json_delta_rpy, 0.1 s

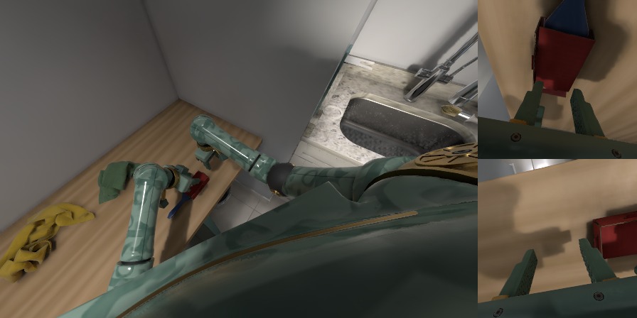R 465 -78 60, 2 -2 -100, -55 83 -2, 58. L 424 24 61, 25 -42 -87, 85 53 -1, 38. Base. Head -25 58. Camera 98 -29 644, 48 -22 -85, -42 -91 0

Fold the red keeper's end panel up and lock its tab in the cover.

{"right": {"position": {"x": 2.3, "y": -3.7, "z": 10.3}, "grip": 0.89}, "left": {"position": {"x": -4.5, "y": 8.1, "z": 12.0}, "rotation": {"roll": 1.5, "pitch": 0.9, "yaw": 0.0}, "grip": 0.71}}
